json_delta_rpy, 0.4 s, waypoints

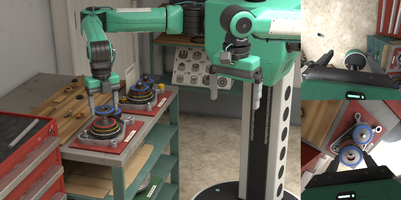R 595 -297 117, 0 0 -100, -88 47 0, 73. L 675 236 307, 0 0 -100, 0 -100 0, 110. Base. Camera 1765 771 836, -74 -55 -40, -58 81 -3

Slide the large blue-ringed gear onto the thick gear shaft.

{"right": {"position": {"x": 0.0, "y": -0.9, "z": -20.0}, "grip": 0.58}, "left": {"position": {"x": -0.2, "y": 0.0, "z": 0.1}, "rotation": {"roll": 0.0, "pitch": -0.1, "yaw": 0.0}}, "base": {"forward": 0.0, "left": -0.1, "turn_left": 0.0}}
